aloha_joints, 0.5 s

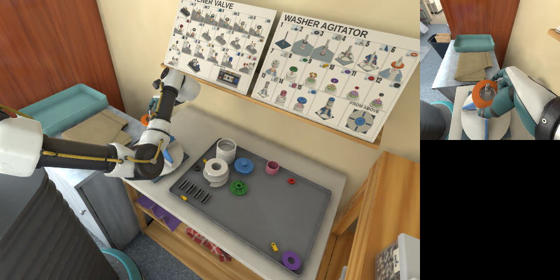R joints 29 37 83 79 -95 -15, 485 -320 239, -31 43 -85, 83 55 -2, 53, tips 15 1 125, 14 93 125, 6 44 63, -10 43 56, -22 41 51. Torso joints 426. Base. Camera -237 -586 820, 73 3 -68, 7 -100 3
[0.512, 0.650, 1.448, 1.383, -1.663, -0.268, 0.55, 0.015, 0.001, 0.125, 0.014, 0.093, 0.125, 0.006, 0.044, 0.063, -0.010, 0.043, 0.056, -0.022, 0.041, 0.051, 0.426, 0.000, 0.000, 0.000]

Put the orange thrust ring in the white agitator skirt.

[0.509, 0.644, 1.435, 1.375, -1.658, -0.283, 0.40, 0.015, 0.015, 0.125, 0.015, 0.080, 0.126, 0.006, 0.045, 0.064, -0.010, 0.043, 0.057, -0.021, 0.041, 0.052, 0.426, 0.000, 0.000, 0.000]
